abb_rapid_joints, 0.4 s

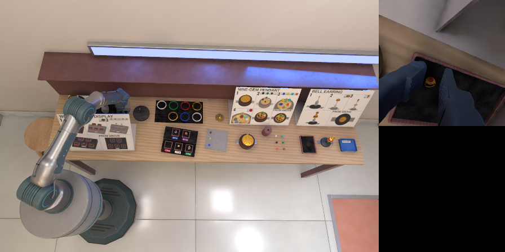R joints 19 68 77 15 45 -45, 613 -154 48, -9 23 -97, -24 94 24, 24. Torso joints 312. Base. Camera -13 -637 1630, 36 0 -93, 11 -99 4
MoveAbsJ [19.1,67.7,77.2,15.0,45.5,-45.2], vmax, fine, tool0;
g_MoveTo 23.9;
Set_torso [311.7];
Set_base [0.0,0.0,0.0];

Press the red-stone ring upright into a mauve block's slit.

MoveAbsJ [18.0,70.6,74.0,15.1,45.7,-44.7], vmax, fine, tool0;
Set_base [0.0,-0.1,0.0];
